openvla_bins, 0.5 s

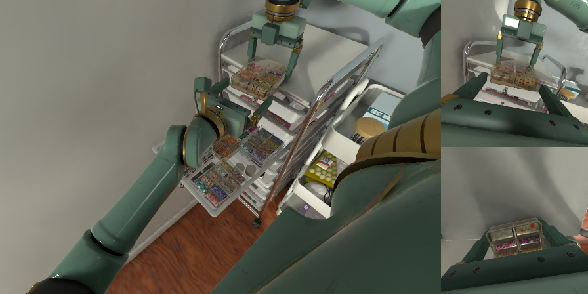R 129 -211 534, 1 61 79, 81 46 -36, 98. L 60 -130 481, 59 -62 52, 81 47 -36, 110. Camera 1230, 0 -60 -80

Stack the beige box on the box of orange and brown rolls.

128 128 128 128 128 128 205 78 179 83 120 116 121 255
